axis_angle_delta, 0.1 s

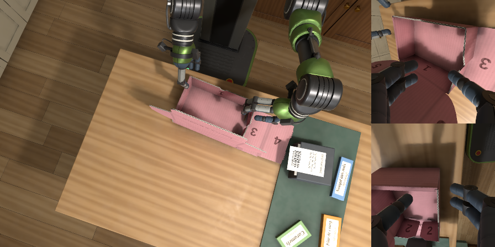R 454 -30 105, 15 24 -96, -99 4 -14, 56, tips 0 -40 146, 12 33 147, -12 33 146. L 529 192 148, 9 -64 -77, 7 77 -63, 45, tips 0 31 145, 12 -31 146, -12 -31 147. Base. Camera 767 58 933, -18 -6 -98, -31 95 0

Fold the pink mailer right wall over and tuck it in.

right position: -0.4 4.1 0.8; rotation: 0.05 0.94 -0.34 7.5; gripper: 4.2; thumb: 0.0 1.1 0.0; index: 0.0 -0.5 0.0; middle: 0.0 -0.5 0.0
left position: 0.0 0.0 -0.1; rotation: -0.11 0.99 0.04 0.1; gripper: 4.5; index: 0.0 0.0 0.0; middle: 0.0 0.0 0.0
base: 0.0 0.0 0.0
